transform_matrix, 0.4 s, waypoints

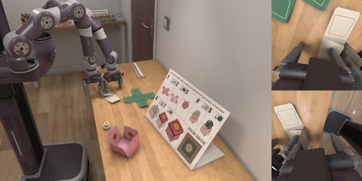R 353 -8 59, 0 0 -100, -87 -49 0, 94. L 474 59 22, 0 0 -100, -87 -49 0, 94. Base. Camera 480 -1226 835, 9 83 -55, 99 -11 -1
right matrix: 0.487 -0.873 -0.004 0.353 -0.873 -0.487 -0.001 -0.008 0.000 0.004 -1.000 0.059; gripper: 0.094
left matrix: 0.491 -0.871 -0.001 0.474 -0.871 -0.491 0.004 0.059 -0.004 -0.001 -1.000 0.022; gripper: 0.094
base: 0.000 0.000 0.000

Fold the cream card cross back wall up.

right matrix: 0.487 -0.874 -0.008 0.354 -0.874 -0.487 -0.004 -0.009 0.000 0.009 -1.000 0.058
left matrix: 0.490 -0.872 0.000 0.473 -0.872 -0.490 0.003 0.059 -0.002 -0.002 -1.000 0.017
